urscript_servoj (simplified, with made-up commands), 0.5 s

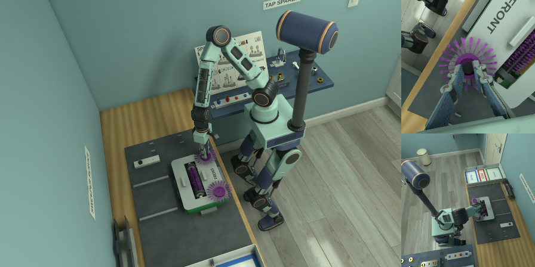R joints 45 35 59 133 -51 37 93, 377 46 103, 2 3 -100, 65 76 4, 22. Torso joints 380. Base. Camera 594 1131 1490, -13 -66 -74, -95 30 -10
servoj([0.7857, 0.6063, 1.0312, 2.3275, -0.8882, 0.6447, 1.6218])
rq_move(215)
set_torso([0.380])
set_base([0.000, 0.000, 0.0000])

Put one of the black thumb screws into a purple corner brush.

servoj([0.5876, 0.4611, 0.7810, 2.3422, -0.6468, 0.5036, 2.3366])
rq_move(223)
